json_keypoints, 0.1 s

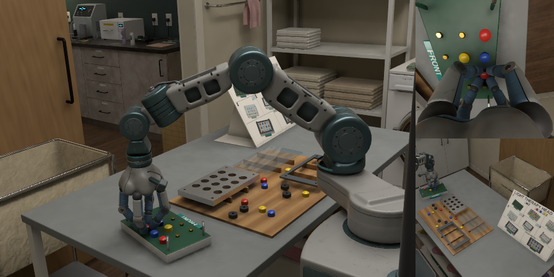R 568 209 44, 0 0 -100, 85 52 0, 16, tips 0 -18 157, 18 0 158, 0 18 158, -18 0 158. Base. Camera -276 959 634, 61 -73 -32, -78 -63 -5
{"arm": {"points": [567.9, 208.8, 164.3, 552.6, 199.8, 44.2, 583.7, 218.8, 44.4], "thumb": [0.0, -17.8, 157.3], "index": [17.8, 0.0, 157.7], "middle": [0.0, 17.7, 157.8], "ring": [-17.7, 0.0, 157.6]}, "base": [0.0, 0.0, 0.000]}

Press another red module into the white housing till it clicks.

{"arm": {"points": [568.2, 209.1, 176.1, 552.5, 199.8, 56.1, 583.9, 219.0, 56.1], "thumb": [0.0, -18.8, 156.1], "index": [18.8, 0.0, 156.5], "middle": [0.0, 17.6, 156.7], "ring": [-18.6, 0.0, 156.5]}}
